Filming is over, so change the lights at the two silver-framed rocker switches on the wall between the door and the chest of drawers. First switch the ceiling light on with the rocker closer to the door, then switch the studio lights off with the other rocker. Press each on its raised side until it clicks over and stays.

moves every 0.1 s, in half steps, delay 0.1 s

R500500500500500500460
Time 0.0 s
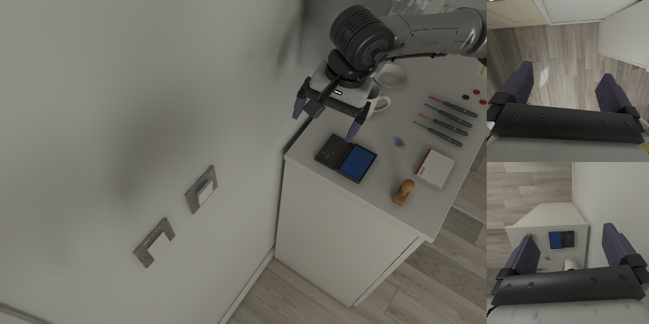C558 R533643361482597486411490544094e617619389 L491626250478593529577499564094e534577162

R492504491499504503460
R480510479495508508460
R466518462494514513500
R454526451490520518460
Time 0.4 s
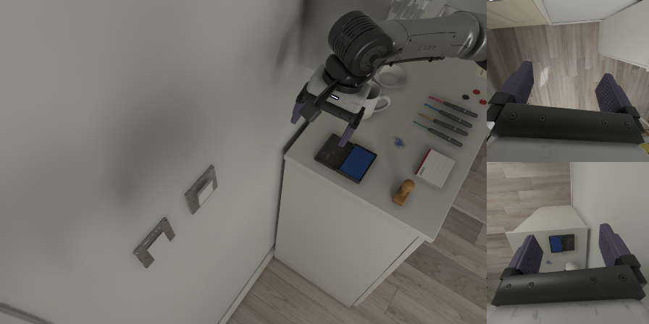C558 R530644358478596485413488548081e616620388 L491626250478593529577499564094e534577162

R442530439489524521460
R436534436488526523460
R432534433487528524460
R432536433485528525460
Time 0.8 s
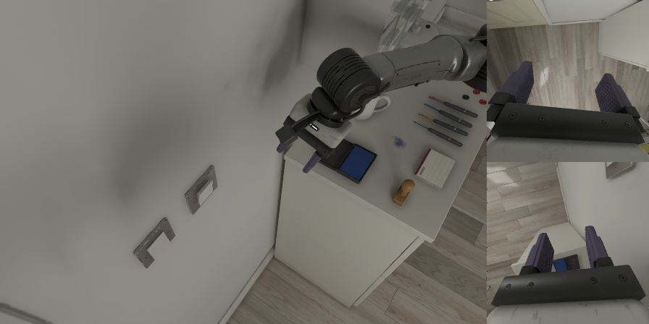C558 R518651345461591483425480564045e610626384 L491626250478593529577499564094e534577162

R432536433488528526460
R432536436488528526500
R430536437488528526500
R429538440487528524500
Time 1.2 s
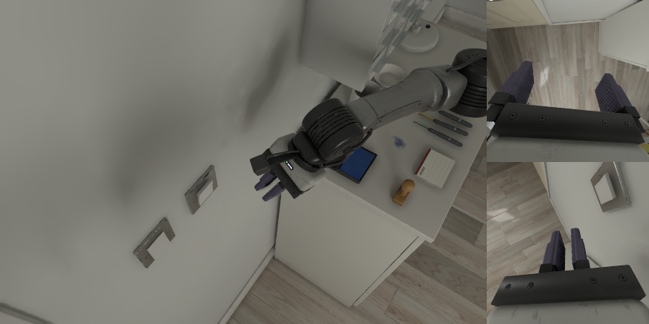C558 R503658332442580485444475579009e603634377 L491626250478593529577499564094e534577162

R429538440487528524500
R428538443488530526500
R427538448488530526500
R425540452488528526500
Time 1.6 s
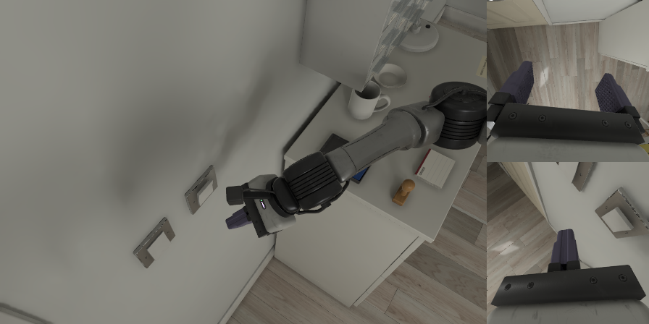C558 R488666319427567491466475591000e594642365 L491626250478593529577499564094e534577162

R427538460488526523500
R432536468490524522500
R445530482492520519500
R456524493494516513500
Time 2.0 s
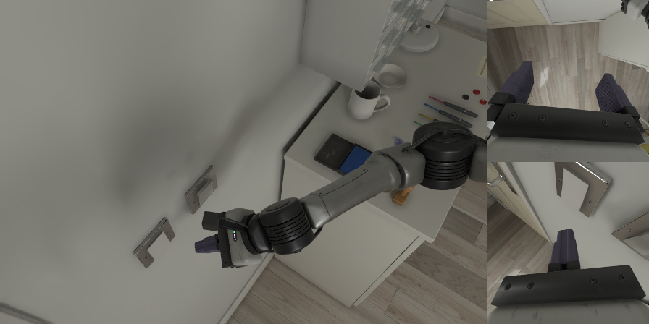C558 R473674311416554500487480597000e587651348 L491626250478593529577499564094e534577162

R472514500496510509500
hold
R498502501
R499500503500502500500
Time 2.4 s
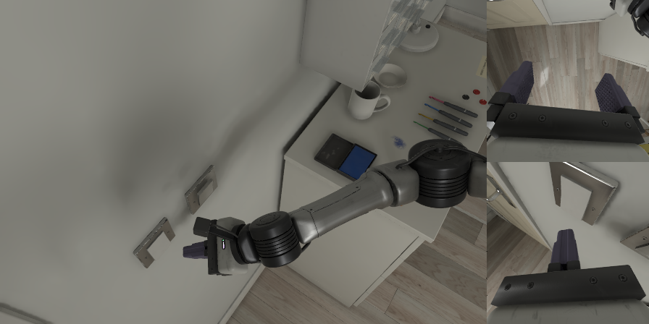C558 R469676310413550503493482598000e584654341 L491626250478593529577499564094e534577162

hold
R500500500
R493504500
R483510499
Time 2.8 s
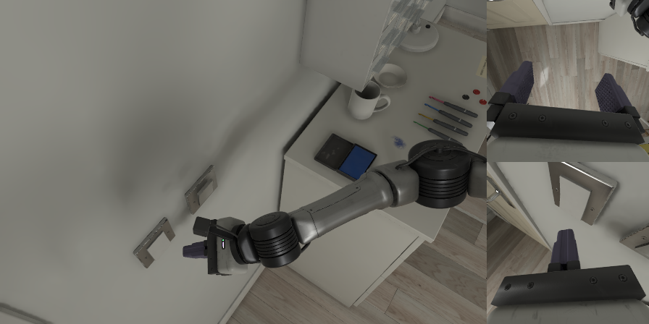C558 R469677311413550504494482598000e584654340 L491626250478593529577499564094e534577162

R470516497e482476469
R464520498e474468457
R464518503
R470514504
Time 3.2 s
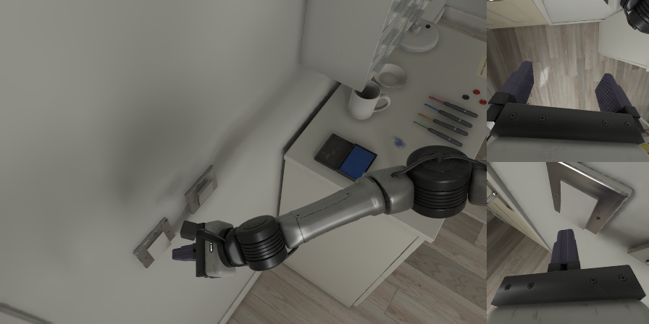C558 R462680310413550504494482598000e580650334 L491625250478593529577499564094e534577162

R475510505
R480502510
R487500510
R489498509
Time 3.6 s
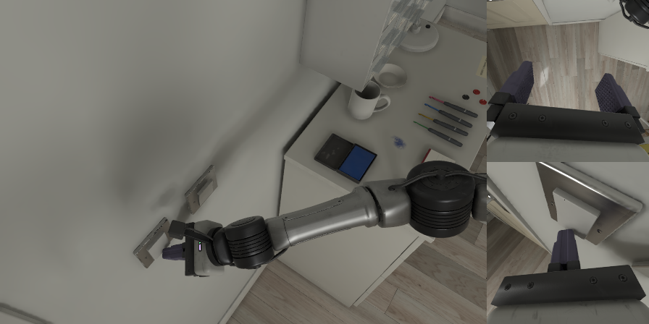C558 R457682312413550504494482598000e577647324 L492626250478593529577499564094e534577162

R491500508
hold
R494500506
hold
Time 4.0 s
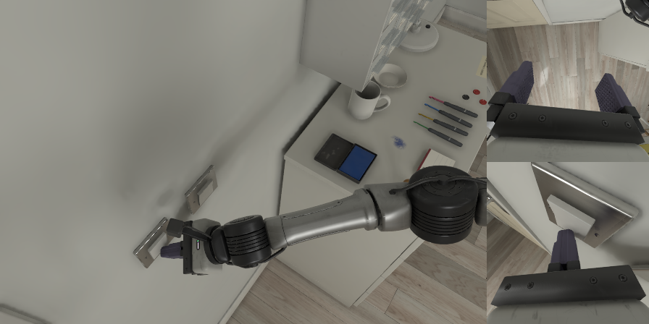C558 R457682312413550504494482598000e576645321 L492626250478593529577499564094e534577162

hold
R501498502
R512498497
R530496499499500498500e517514571
R549492504
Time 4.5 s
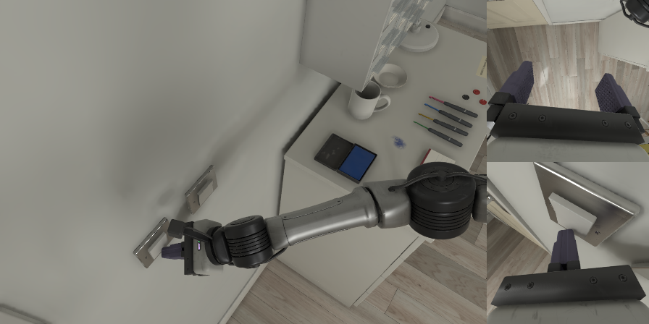C558 R458682312413550504494482598000e577647324 L491626250478593529577499564094e534577162

R565488519
R574482538
R571476556
R562476565
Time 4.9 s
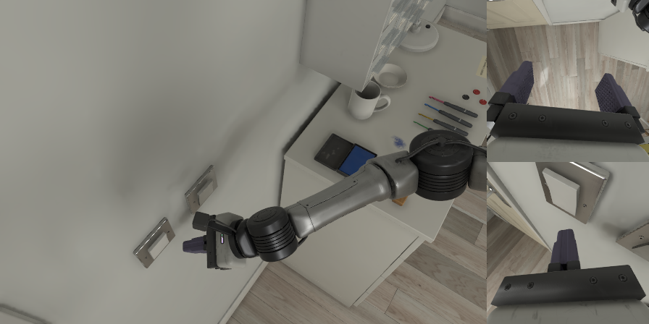C558 R470679315414550504494482598000e585650345 L491626250478593529577499564094e534577161

R549478566
R535480566
R520482560e526480547
R506486552
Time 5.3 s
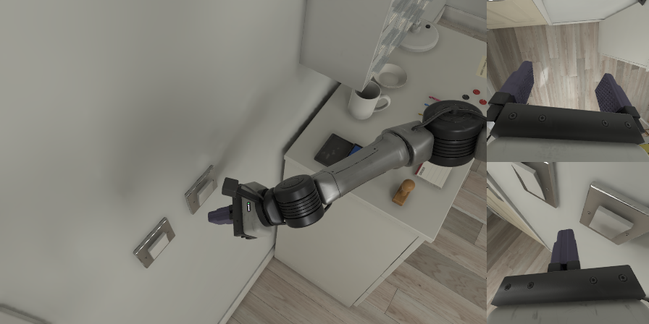C558 R480674329414550504494482598000e594650362 L491626250478593529577499564094e534577161

R495492543
R486496532
R483496522
R484498516
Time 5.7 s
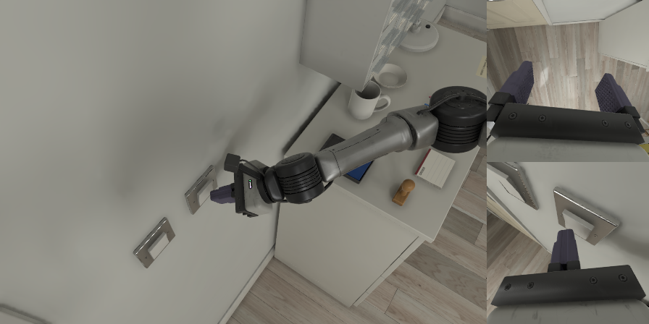C558 R480672338414550504494482598000e596647366 L491626250478593529577499564094e534577162

R487500510
R489502509
R491500505
hold
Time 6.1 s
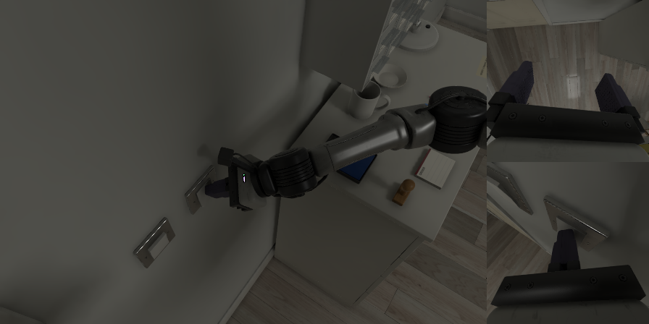C558 R478672341414550504494482598000e595645365 L492626250478593529577499564094e534577162

hold
R507502496500502493500
R521504485499502487540
R544508472499500479540
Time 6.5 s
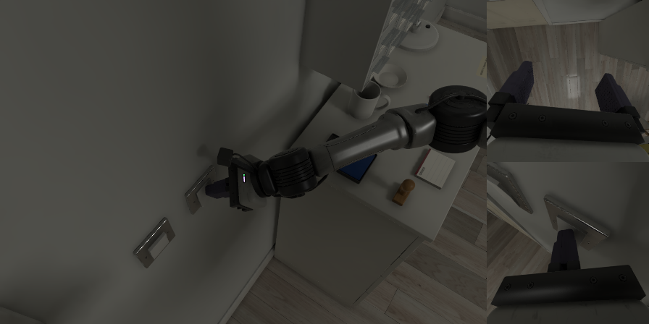C558 R478672340415553504494482598000e595645365 L491625250478593529577499564094e534577162

R563512465499500475540
R575518462500500469540
R581524461498500466540e516486523
R586528460497500464540
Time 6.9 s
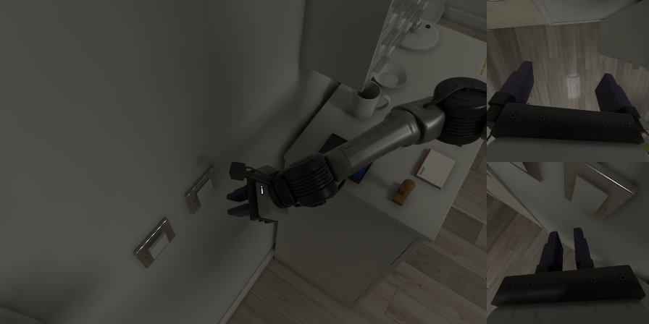C558 R492675333427568504491484598025e597644369 L491626250478593529577499564094e534577162

R584530466497500464540
R582530470498500466540
R575528474499500468540
R560524480499500475538
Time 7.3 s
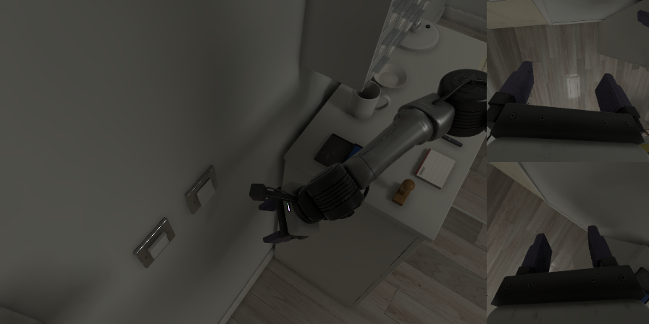C558 R509681326445583503488488599061e600642372 L491626250478593529577499564094e534577162

R545518485499500482500
R525512492500500488500
hold
hold
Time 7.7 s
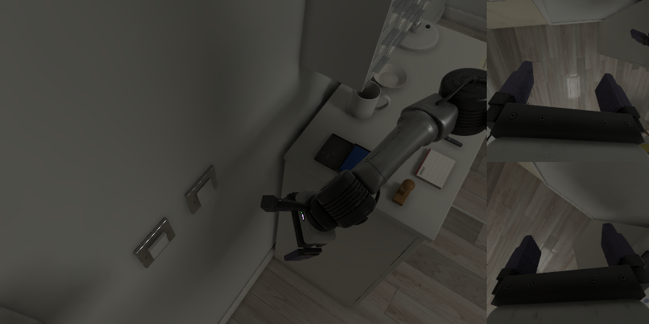C558 R517684323455589503486490599094e601643373 L491626250478593529577499564094e534577162

hold
hold
hold
hold
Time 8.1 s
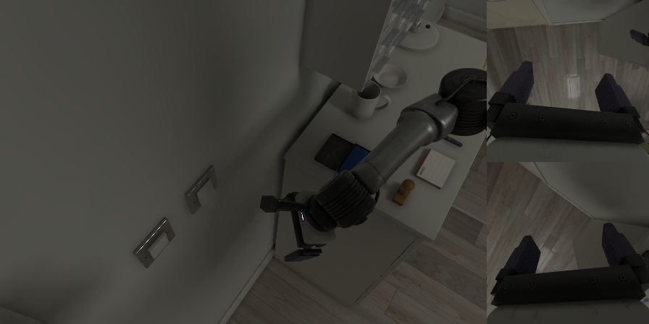C558 R517684323455589503486490599094e601643373 L491626250478593529577499564094e534577162

hold
hold
hold
hold
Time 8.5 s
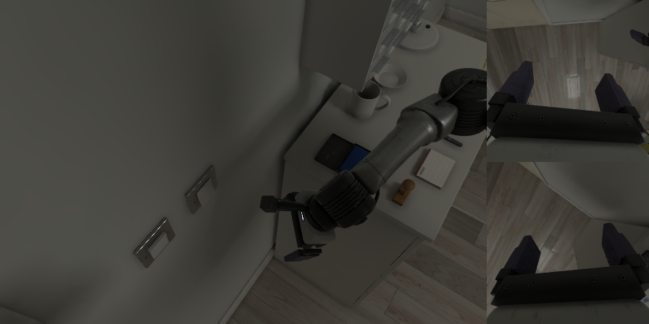C558 R517684323455589503486490599094e601643373 L491626250478593529577499564094e534577162

done
